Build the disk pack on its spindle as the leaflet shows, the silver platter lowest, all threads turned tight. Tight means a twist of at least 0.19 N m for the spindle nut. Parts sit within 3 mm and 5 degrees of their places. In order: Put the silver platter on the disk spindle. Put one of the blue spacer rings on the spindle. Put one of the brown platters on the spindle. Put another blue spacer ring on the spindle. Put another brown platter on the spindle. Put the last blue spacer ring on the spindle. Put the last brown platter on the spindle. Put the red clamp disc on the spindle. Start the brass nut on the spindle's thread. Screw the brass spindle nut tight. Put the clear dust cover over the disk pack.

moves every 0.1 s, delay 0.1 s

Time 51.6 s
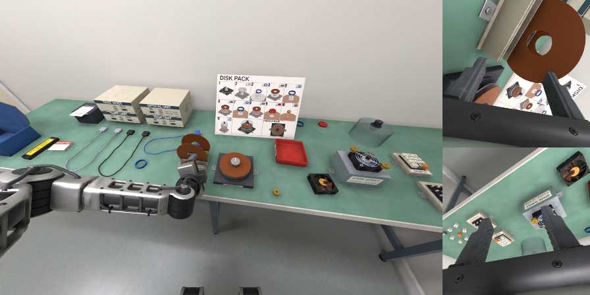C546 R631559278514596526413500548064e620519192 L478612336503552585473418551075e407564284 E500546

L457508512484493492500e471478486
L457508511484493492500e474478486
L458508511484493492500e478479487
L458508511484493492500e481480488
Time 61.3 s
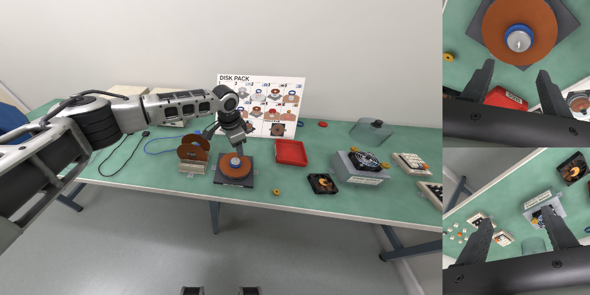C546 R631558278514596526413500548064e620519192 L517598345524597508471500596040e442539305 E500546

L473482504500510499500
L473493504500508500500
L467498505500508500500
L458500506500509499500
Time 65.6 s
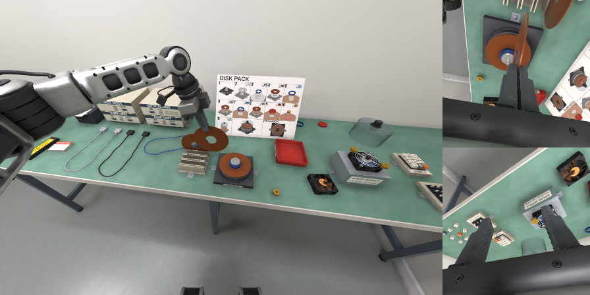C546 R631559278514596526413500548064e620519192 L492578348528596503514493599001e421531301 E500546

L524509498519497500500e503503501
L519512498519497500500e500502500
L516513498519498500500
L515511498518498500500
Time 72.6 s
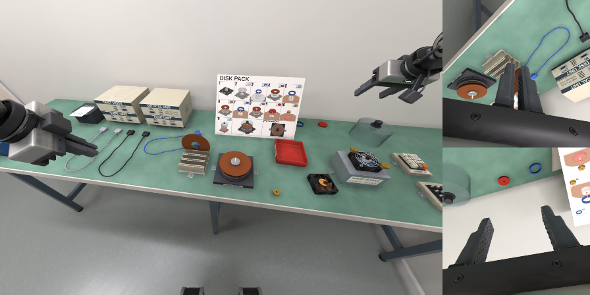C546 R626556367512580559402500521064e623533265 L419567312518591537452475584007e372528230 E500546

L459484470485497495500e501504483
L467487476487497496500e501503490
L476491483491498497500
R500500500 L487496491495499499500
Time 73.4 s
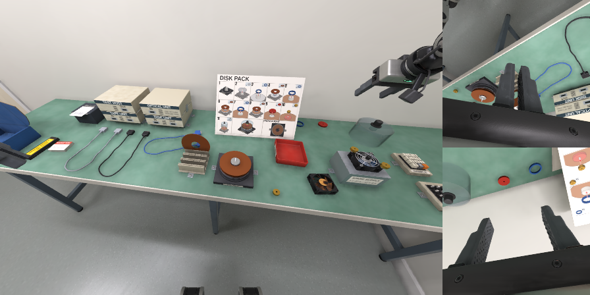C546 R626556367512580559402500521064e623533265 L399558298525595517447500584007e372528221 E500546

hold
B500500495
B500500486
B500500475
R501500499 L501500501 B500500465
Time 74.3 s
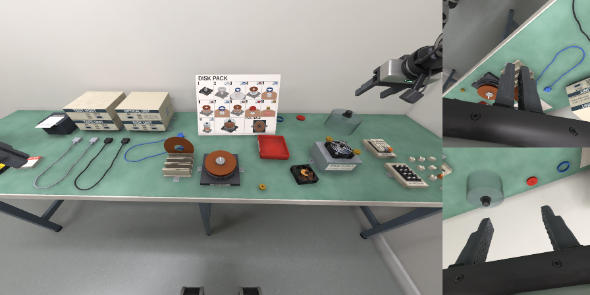C546 R626556366512580559402500521064e624533265 L399559298525595516447500585007e372528221 E500546

R501500500 B500500427
L501500501 B500500422
B500500420
B500500419
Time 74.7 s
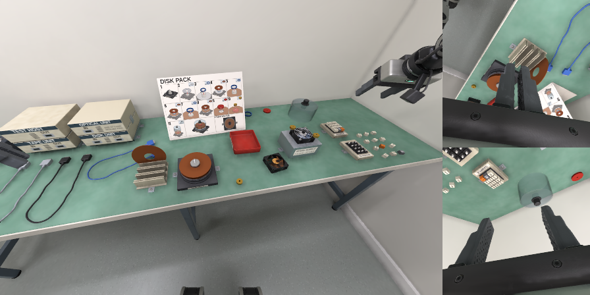C546 R626556366512580559402500521064e624533265 L399559298525595516447500585007e372528222 E500546

R500500499 B500500418
B500500419
B500500422
B500500427
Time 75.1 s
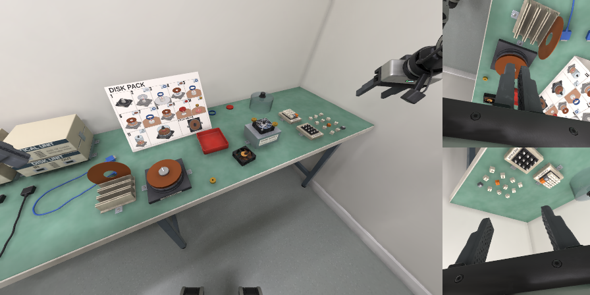C546 R626556366512580559402500521064e624533265 L399559298525595516447500584007e372528222 E500546

B500500432
R499500501 B500500438
B500500445
L499500499 B500500454
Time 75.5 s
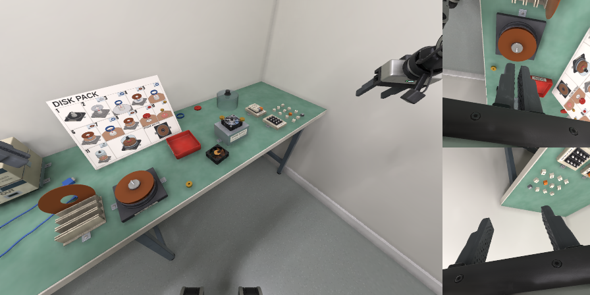C546 R626556366512580559402500521064e624533265 L399559298525595516447500584007e372528222 E500546

B500500464
R499500500 B500500474
R499500501 B500500484
R498500502 L499500499 B501500493
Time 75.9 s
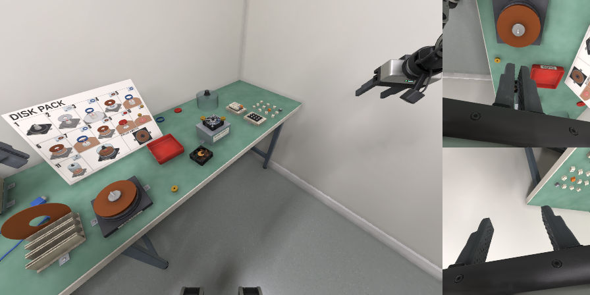C546 R626556366512580559402500521064e624533265 L399559298525595516446500584007e372528222 E500546

R499500501 B509500499
B522500501
B536500500
B548500500
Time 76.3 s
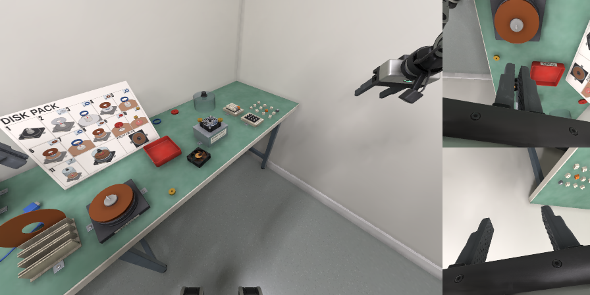C545 R626555367512580559402500521064e624533266 L399558298525595517446499584007e373528222 E500546

B556500500
B561500500
B562500499
B559500499
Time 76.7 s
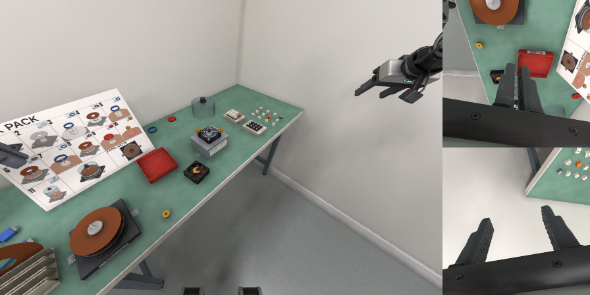C546 R626556367512580559402500521064e624533265 L399559298525595516446500584007e373528221 E500546

B552500499
B542500500
B530500500
B515500500
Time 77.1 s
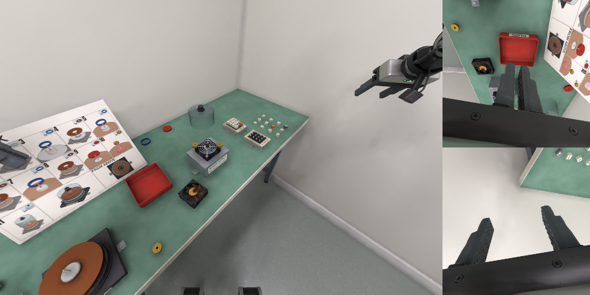C546 R626556366512580559402500521064e623533265 L399559298525595516447500584007e372528221 E500546

B504500502
B499500508
B499500517
B500500525
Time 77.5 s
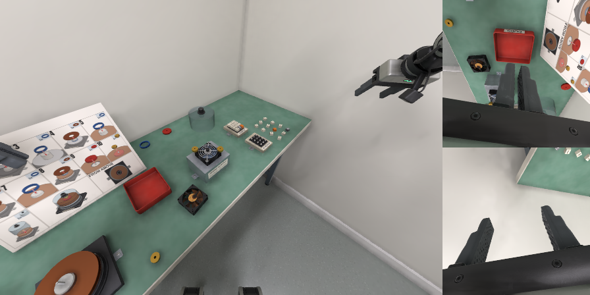C546 R626556367512580559402500521064e623533266 L399559298525595516446500584007e372528222 E500546

R498500501 B500500533
L499500499 B500500541
R499500501 B500500549
B501500556
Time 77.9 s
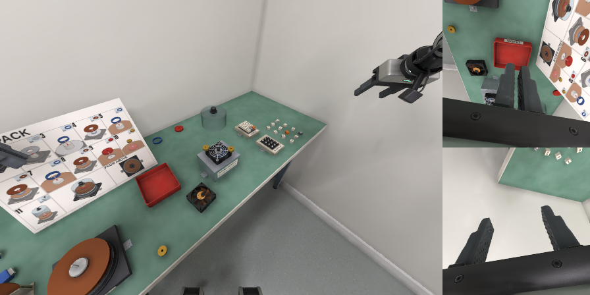C546 R625556367512580559402500521064e623533266 L399559298525595516446500584007e372528221 E500546

R499500501 L500500500 B501500562
R499500500500499500500 B500500567
B500500571
B500500576
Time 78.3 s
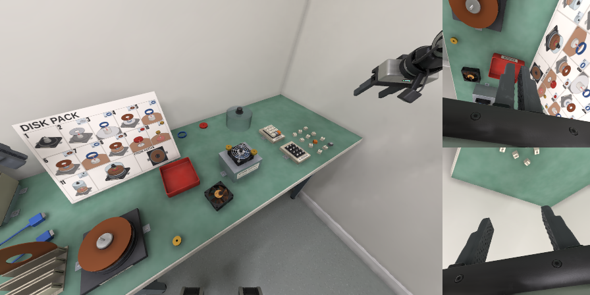C546 R625556367512580559402500520064e623533266 L399559297525595516446500584007e372528221 E500546

L500500500 B500500579
R499500501 B500500582
B500500584
B500500585
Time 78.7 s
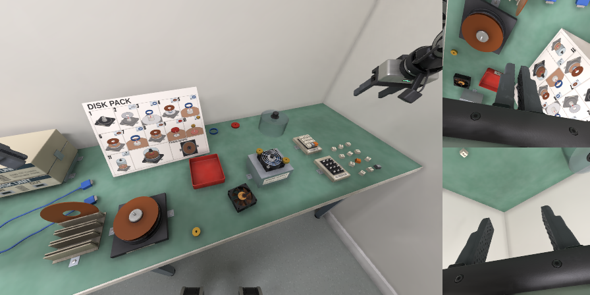C546 R625556367512580559402500520064e623533266 L399559297525595516446500584007e372528221 E500546

B500500584
B500500583
B500500581
B500500579
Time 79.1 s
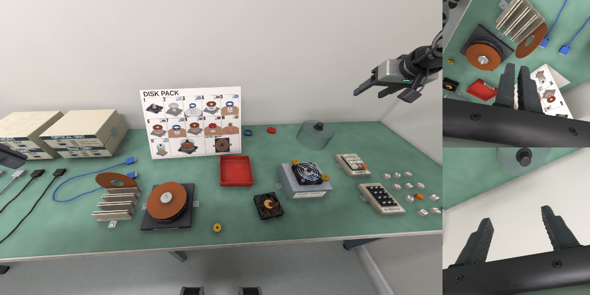C546 R625556367512580559402500520064e623533266 L399559297525595516446500584007e373528221 E500546

B500500576
B500500571
B500500566
R501500499 B500500560
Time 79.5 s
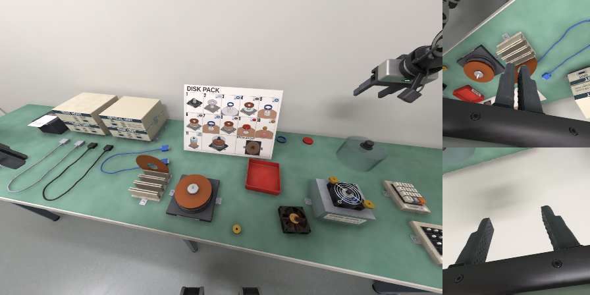C546 R625556367512580559402500520064e623533266 L399559297525595516446500584007e373528221 E500546

B500500554
B500500547
R501500500 B500500540
B500500532
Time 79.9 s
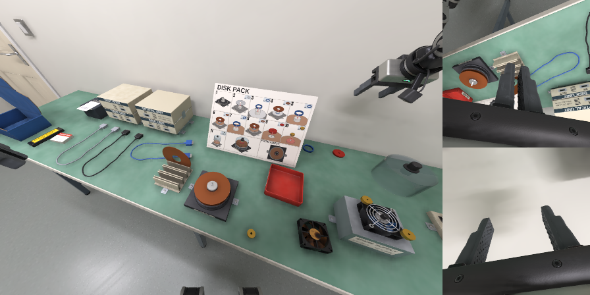C546 R625556367512580559402500520064e623533266 L399559297525595516446500584007e373528221 E500546

R501500499 L501500501 B500500524
B500500516
R502500499500501500500 L501500501 B500500508
hold
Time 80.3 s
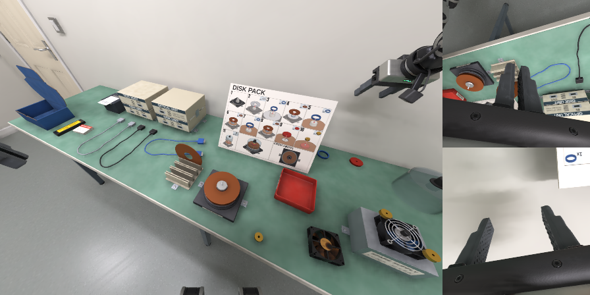C546 R625556367512580559402500520064e623533266 L399559298525595516447500584007e373528221 E500546

hold
R500500500
hold
hold
R501502499
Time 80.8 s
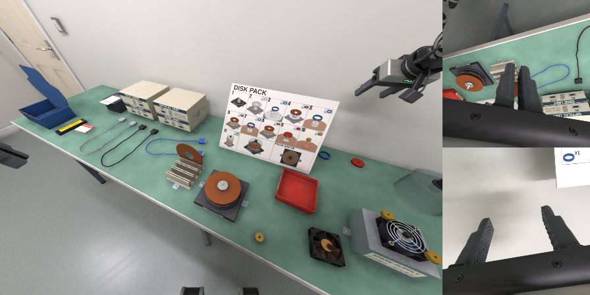C546 R626556367512580559402500521064e623533265 L399559298525595516446500584007e372528221 E500546

R502506497
R502519497
R501533499
R500544500
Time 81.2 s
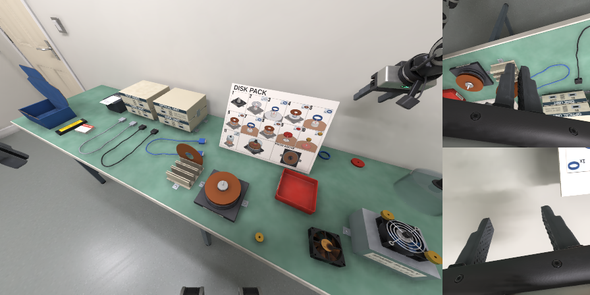C546 R626561366512580559402500521064e624534264 L399559298525595516446500584007e372528221 E500546

R500549500
R500550499
R500550500
R500551500
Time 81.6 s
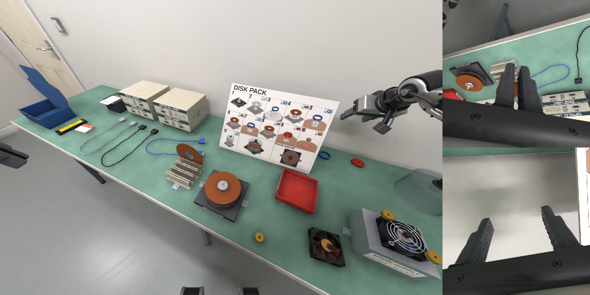C546 R626582366512580559402500521064e625539261 L399559298525595516446500584007e372528221 E500546

R500551500
R500551499
R500551500
R500550500
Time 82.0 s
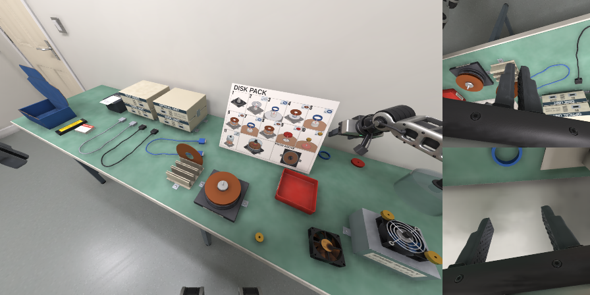C546 R626603366512580559402500521064e623546262 L399559298525595516446500584007e372528221 E500546

R499547500
R500537499
R500526499
R500513500
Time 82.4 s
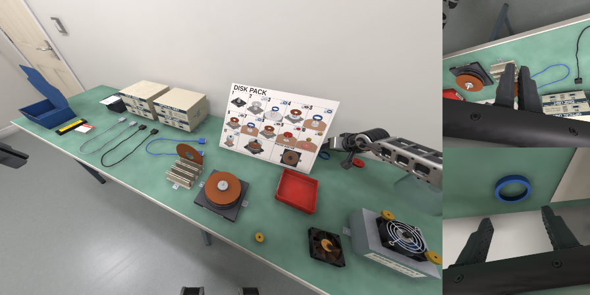C546 R626621365512580559402500521064e619553265 L399559298525595516446500584007e372528221 E500546

hold
R500499500500501500500
hold
hold
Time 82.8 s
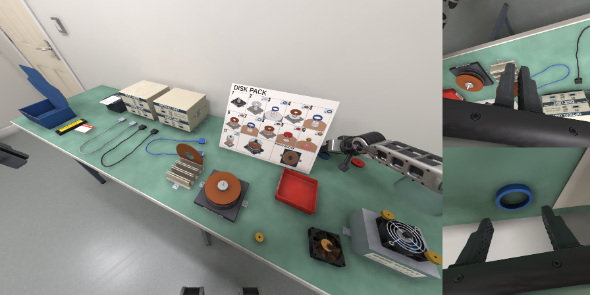C546 R626624366513580559402500521064e618555265 L399559298525595516446500584007e372528221 E500546

R500507501
R499514503
R499517503
R500513502
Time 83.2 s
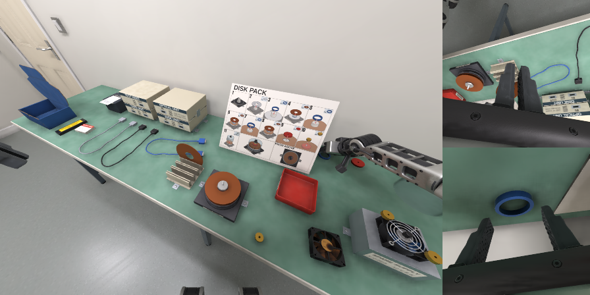C546 R626627366513580559402500521064e617556267 L399559298525595516446500584007e372528221 E500546

R500507501
R500502500
R500500500
R500500500500499499460
R500500500500500499460
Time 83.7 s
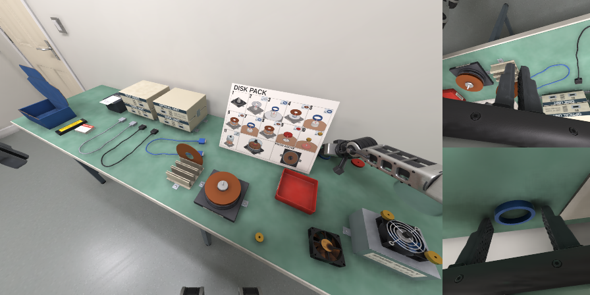C546 R626630367513580559402500522064e615558268 L399559298525595516446500584007e372528221 E500546

R500500500500500500460
R500500500500500501490
R500500500500500500490
R500500500500500500490
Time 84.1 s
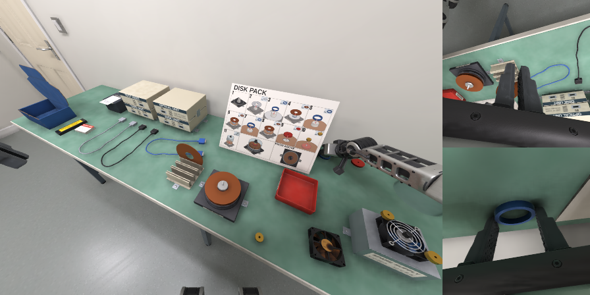C546 R626630367513580559402500521049e615558268 L399559298525595516446500584007e372528221 E500546

hold
hold
hold
hold
R500484498
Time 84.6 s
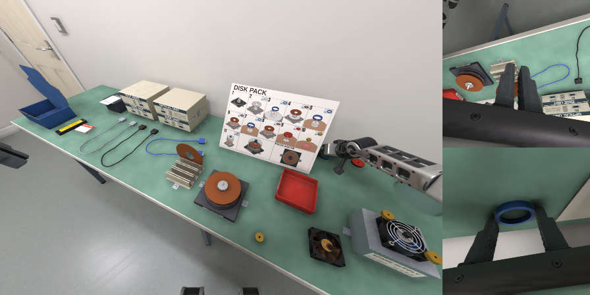C546 R626630367513580559402500521049e615558268 L399559298525595516446500584007e372528221 E500546

R499467497
R500453497
R499448498
R500444500
